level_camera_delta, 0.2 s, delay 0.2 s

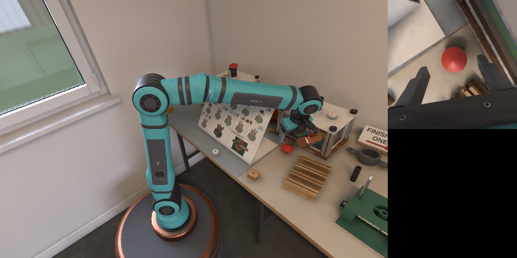R 326 656 723, -7 96 26, 96 0 27, 74. Base. Camera 754, -9 60 79, 99 15 0

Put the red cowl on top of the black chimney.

R500523500500500500500 B500500500
